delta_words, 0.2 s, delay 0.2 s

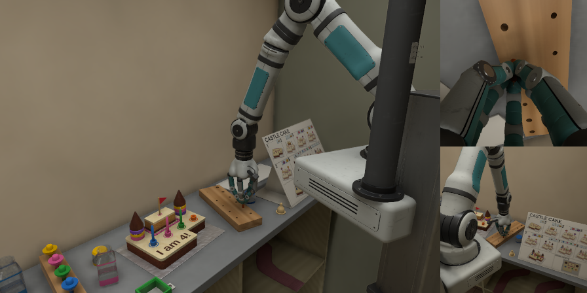R 75 516 991, 0 100 0, -79 0 61, 3, tips 0 -9 148, 9 -3 150, 6 8 149, -5 8 150, -9 -3 150. Camera 1441, 0 31 95, 100 1 0

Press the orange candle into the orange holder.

R left 17 up 48 near 11 close 3t500511494i482506489m490487489r511485490l513503489
